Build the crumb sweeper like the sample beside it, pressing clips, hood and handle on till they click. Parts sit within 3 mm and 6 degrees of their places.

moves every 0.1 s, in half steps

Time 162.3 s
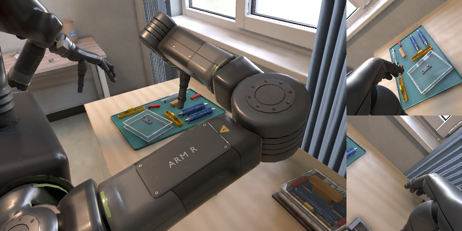C532 R511585410500600500583500556096t515488623i521606624m504606625r487607622l472604602e529550328 L429589456500600500417500444096t515512623i521394624m504394625r487393622l472396602e352593452

R499498498 L501498497
B500503499
B501511495
R499498498 L497498499 B502523490
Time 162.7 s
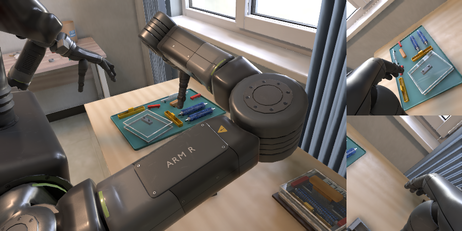C532 R511585410500600500583500555096t515488623i521606624m504606625r487607622l472604602e528550329 L429588456500600500417500444096t515512623i521394624m504394625r487393622l472396602e352593454

B503534486
B503544483
B504550480
B505555477
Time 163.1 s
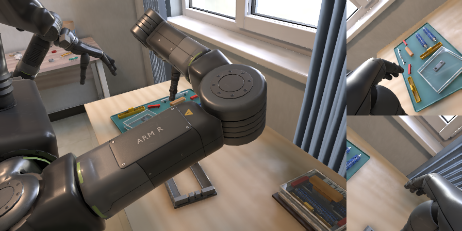C532 R505585423500600500586500551096t515488623i521606624m504606625r487607622l472604602e519550339 L426589474500600500414500449096t515512623i521394624m504394625r487393622l472396602e349593472

B505558476
B505557476
B505554477
B505549480
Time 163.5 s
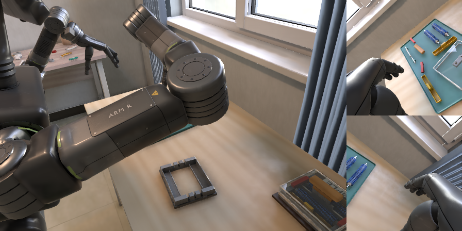C532 R499585438500600500590500544096t515488623i521606624m504606625r487607622l472604602e508550352 L424589495500600499410500455096t515512623i521394624m504394625r487393622l472396602e348593498

B504543483
B503533486
B501523490
B500511495
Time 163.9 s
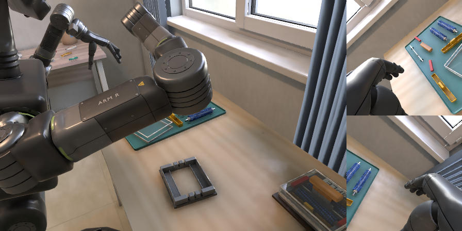C532 R497585447500600500591500541096t515488623i521606624m504606625r487607622l472604602e502550361 L424589506500600499409499459096t515512623i521394624m504394625r487393622l472396602e348592515

hold
hold
hold
hold
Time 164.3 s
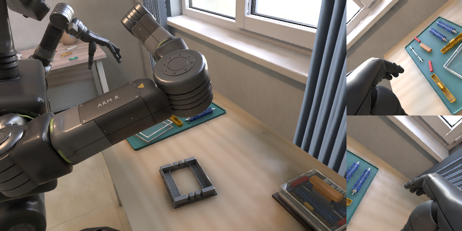C532 R498585445500600500591500541096t515488623i521606624m504606625r487607622l472604602e501550361 L425589504500600500409500459096t515512623i521394624m504394625r487393622l472396602e348592515

hold
hold
hold
R500498496
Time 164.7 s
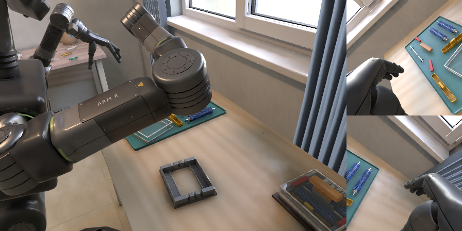C532 R497585446500600500591500541096t515488623i521606624m504606625r487607622l472604602e501550362 L424589505500600499409500459096t515512623i521394624m504394625r487393622l472396602e348593515

R501506497 L501504497
R500522500e505514504 L502520499e513534502
R503542501499500503500e513530506 L503540501498500501500e525560506
R504558500e519546508 L503554501e532578507
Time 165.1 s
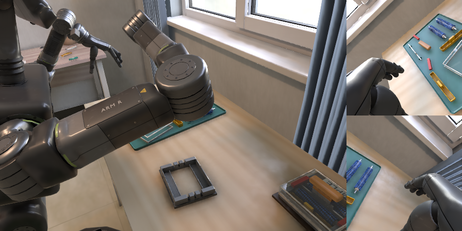C532 R498591446499600499591501541096t515488623i521606624m504606625r487607622l472604602e502554362 L425595505499600499409499459096t515512623i521394624m504394625r487393622l472396602e350599515

R503558498e519548508 L502556499499500503500e529580506
R498552497e519546508 L500550496e526572505
R495540496e517540509 L497542495e524564504
R495528496e515534510 L495532496502500499500e520552507
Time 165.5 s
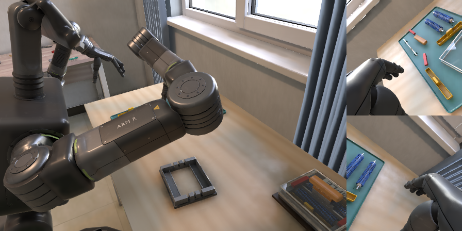C532 R498602446499600500591501541096t515488623i521606624m504606625r487607622l472604602e506563363 L425605505499600499409498459096t515512623i521394624m504394625r487393622l472396602e356613517

R495518496501500497500e513530511 L496522498501500497500e522542513
R495504496e508518509 L495506496e518524515
Re501504506
R496490498 L496492498502500499500
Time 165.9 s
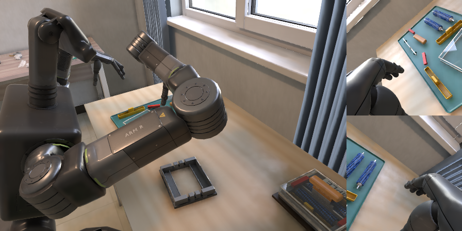C532 R497602446500600500591500541096t515488623i521606624m504606625r487607622l472604602e508567365 L425607505500600499409500459096t515512623i521394624m504394625r487393622l472396602e359619519

hold
hold
hold
hold
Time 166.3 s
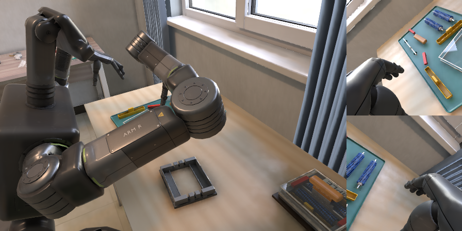C532 R497603446500600500591500541096t515488623i521606624m504606625r487607622l472604602e508566365 L424607505500600500409500459096t515512623i521394624m504394625r487393622l472396602e359619519

Li501500500r500507501l500501501
Li502500500m501500500r500533498l502518507
Lm502500500r502561474l505549500
Li502500500r502553453l507561474
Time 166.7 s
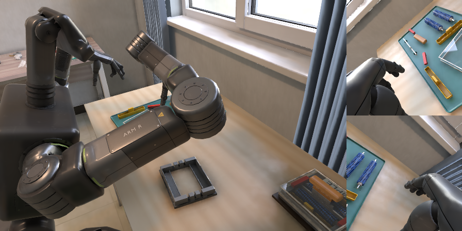C532 R497603446500600500591500541096t515488623i521606624m504606625r487607622l472604602e508566365 L424607505500600500409500459096t515512623i523394624m505394625r487447606l474435607e359619519

Lr504527453l505541452
Ll503514463
Lr500501492l500500482
Lr500500498
